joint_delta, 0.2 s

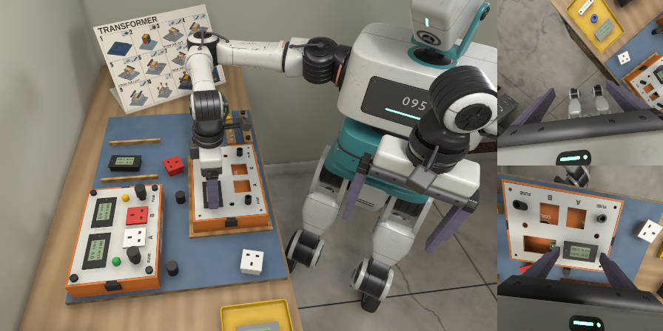R joints 66 80 -61 118 -91 97 -88, 369 -378 97, 0 0 -100, 82 57 0, 99. L joints 119 13 -92 80 -62 99 -111, 440 22 293, 0 0 -100, 0 -100 0, 128. Torso joints 319. Base. Camera 846 -59 771, -63 -29 -72, -45 89 4

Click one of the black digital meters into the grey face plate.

R500500500500500500500479 B500500500
